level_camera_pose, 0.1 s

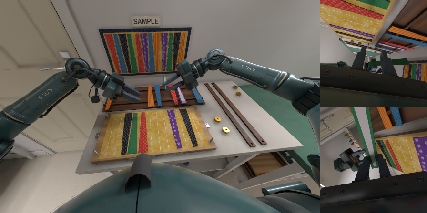R 28 267 388, -85 51 -11, 52 82 -22, 21. L -98 288 347, 77 63 9, -14 2 99, 34. Base. Head -8 45. Camera 413, 0 71 71, 100 0 0
R507567347415551489552582478021 L476572337577563509486502599034 B500500500 E500500

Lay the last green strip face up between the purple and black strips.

R495560342402517489519591464017 L477568341590542511505465593034
